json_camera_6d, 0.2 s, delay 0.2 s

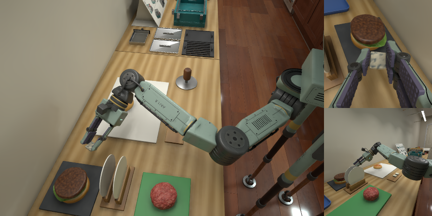R -235 115 714, -56 83 3, -80 -55 25, 26. Base. Camera 729, -1 -66 -75
{"arm": {"position": [-0.235, 0.115, 0.714], "rotation": [-0.221, -0.112, -0.969, -0.797, -0.551, 0.246], "gripper": 0.026}, "base": [0.000, 0.000, 0.000]}

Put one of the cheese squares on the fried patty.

{"arm": {"position": [-0.285, 0.165, 0.672], "rotation": [-0.073, -0.104, -0.992, -0.904, -0.413, 0.109], "gripper": 0.026}, "base": [0.000, 0.000, 0.000]}
